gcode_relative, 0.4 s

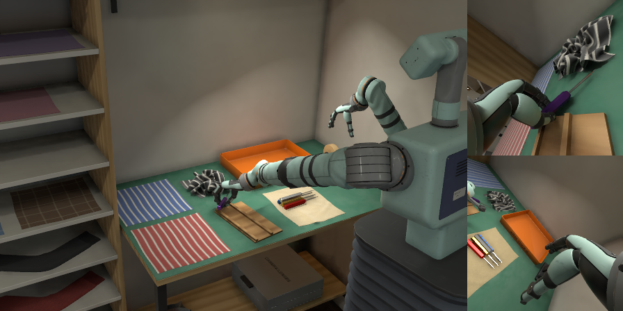R 505 -167 281, 0 0 -100, 100 0 0, 81, tips 13 -10 103, 18 89 104, 3 90 105. L 675 217 27, 17 24 -96, -74 -60 -29, 11, tips 12 -29 104, 17 -52 105, 4 -53 105. Base. Camera -649 1158 1013, 72 -53 -44, -59 -81 2

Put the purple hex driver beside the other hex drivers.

T2 G91 G1 X-5.8 Y-4.8 Z24.9 A0.1 B0.0 C-0.7 S0.0
